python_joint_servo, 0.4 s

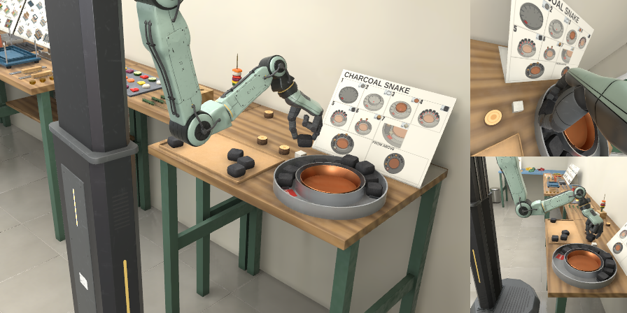R joints -5 9 106 -24 -87 40, 611 -23 110, 0 2 -100, 77 -63 -1, 26, tips 20 26 149, 20 87 150, 8 54 75, -13 52 68. Torso joints 765. Base. Camera -647 -1196 836, 57 70 -43, 78 -63 3
arm.servo_j([-0.085, 0.154, 1.849, -0.418, -1.520, 0.693])
arm.gripper.move(0.026)
arm.move_thumb(0.020, 0.026, 0.149)
arm.move_index(0.020, 0.087, 0.150)
arm.move_middle(0.008, 0.054, 0.075)
arm.move_ring(-0.013, 0.052, 0.068)
torso.move(0.765)
base.move(0.000, 0.000, 0.000)

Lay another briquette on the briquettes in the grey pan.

arm.servo_j([0.024, 0.275, 1.661, -0.445, -1.471, 0.750])
arm.gripper.move(0.011)
arm.move_thumb(0.021, 0.039, 0.146)
arm.move_index(0.021, 0.073, 0.147)
arm.move_ring(-0.013, 0.051, 0.068)
